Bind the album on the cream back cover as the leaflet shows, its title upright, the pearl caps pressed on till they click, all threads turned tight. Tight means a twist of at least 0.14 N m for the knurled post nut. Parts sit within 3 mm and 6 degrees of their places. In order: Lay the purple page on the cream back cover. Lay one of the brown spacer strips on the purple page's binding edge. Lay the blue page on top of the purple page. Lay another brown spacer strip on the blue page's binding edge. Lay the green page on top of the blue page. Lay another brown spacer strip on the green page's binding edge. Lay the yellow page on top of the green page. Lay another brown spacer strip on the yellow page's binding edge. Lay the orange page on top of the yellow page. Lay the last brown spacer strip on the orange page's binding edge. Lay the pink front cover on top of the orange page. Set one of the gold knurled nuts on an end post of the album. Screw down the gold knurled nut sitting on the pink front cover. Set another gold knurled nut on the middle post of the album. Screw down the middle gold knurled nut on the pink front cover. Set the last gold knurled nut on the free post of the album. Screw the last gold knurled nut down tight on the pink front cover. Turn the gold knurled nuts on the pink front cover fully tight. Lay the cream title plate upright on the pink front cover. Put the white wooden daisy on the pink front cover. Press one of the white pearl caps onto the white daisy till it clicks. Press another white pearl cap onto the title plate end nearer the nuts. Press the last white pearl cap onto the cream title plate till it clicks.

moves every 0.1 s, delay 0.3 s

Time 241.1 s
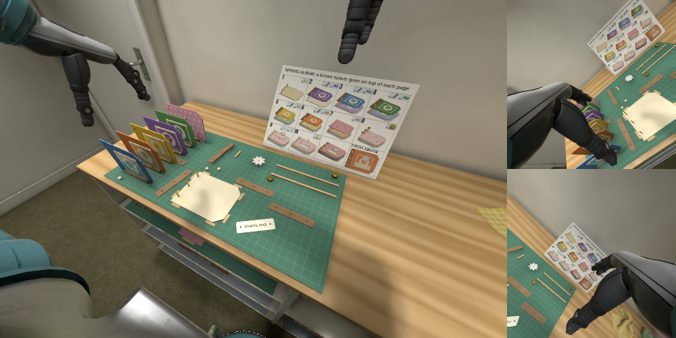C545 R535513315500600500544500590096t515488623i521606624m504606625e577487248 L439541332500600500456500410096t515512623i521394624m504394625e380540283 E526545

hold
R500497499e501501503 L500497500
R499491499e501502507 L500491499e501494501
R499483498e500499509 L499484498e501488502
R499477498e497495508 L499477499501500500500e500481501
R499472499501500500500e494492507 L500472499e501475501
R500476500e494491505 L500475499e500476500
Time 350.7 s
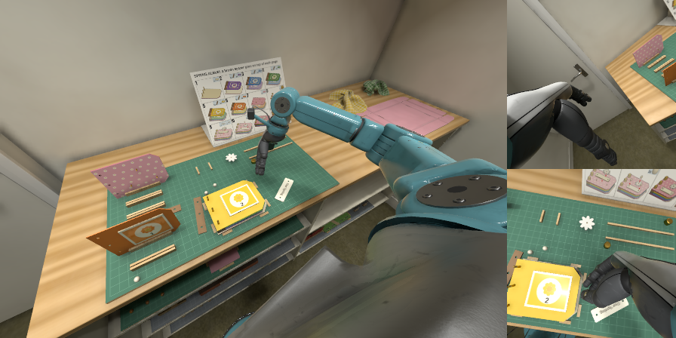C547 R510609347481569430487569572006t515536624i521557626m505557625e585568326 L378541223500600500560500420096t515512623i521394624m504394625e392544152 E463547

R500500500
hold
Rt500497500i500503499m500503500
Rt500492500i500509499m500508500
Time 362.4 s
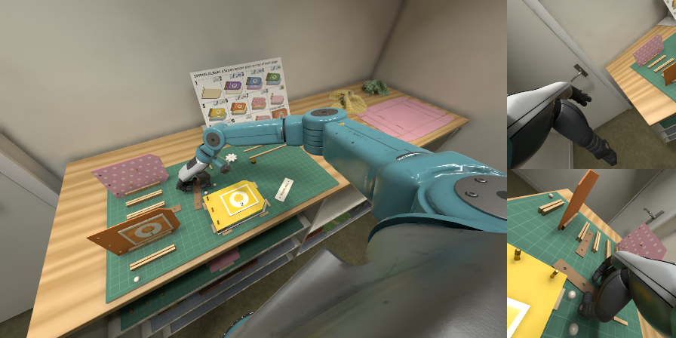C547 R455629342501600500404501473014t517527607i517568607m506544574e545563335 L378541223500600500560500420096t515512623i521394624m504394625e392544152 E463547

hold
Ri500500501
hold
hold
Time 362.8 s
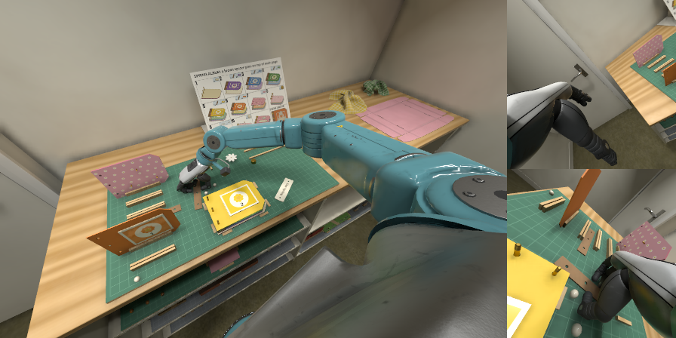C547 R455631342500600500404500473014t517526606i517568607m506544574e544565335 L378541223500600500560500420096t515512623i521394624m504394625e392544152 E463547

Rt500503500i500498501
Rt500505500i500496501
Ri500495501
Rt500503500i500495500
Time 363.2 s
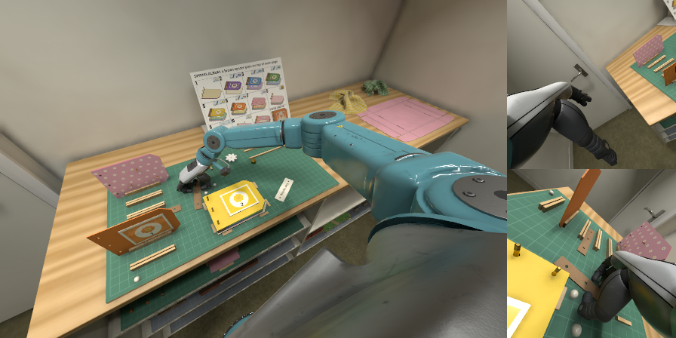C547 R455631342500600500404500473014t517526607i517567607m506544574e544565335 L378541223500600500560500420096t515512623i521394624m504394625e392544152 E463547

Rt500499500i500499500
Rt500501498i501496498m500500499
Rt500505497i501493497m500500497
Ri501493497
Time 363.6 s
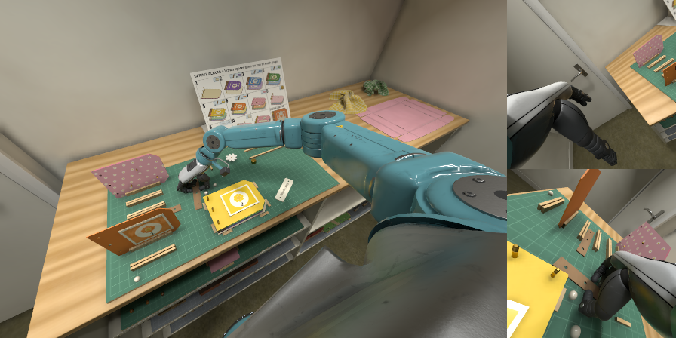C547 R455631342500600500404500473009t517530607i517565608m506543574e544564335 L378541223500600500560500420096t515512623i521394624m504394625e392544152 E463547

R502501501t501507497i502491497m500500497
R502497501t501508497m500500497
R501492500t501509496i502490496m500500497
R500488500t500510496m500500497e501491503
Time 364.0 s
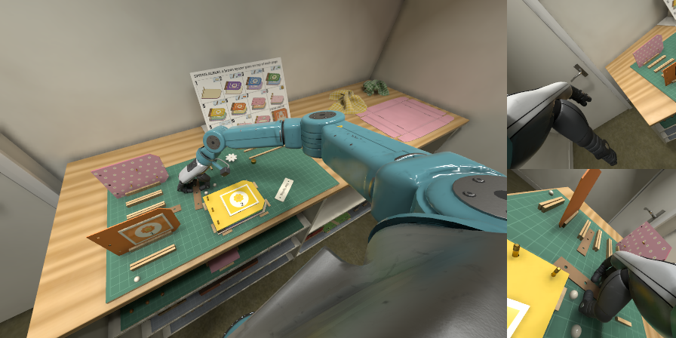C547 R455631342500600500404500473009t517530606i518564608m506544571e544565335 L378541223500600500560500420096t515512623i521394624m504394625e392544152 E463547

R500485500e502489504
R500480500m500500497
R503477496499499500500
R513480485499495500500m500500497
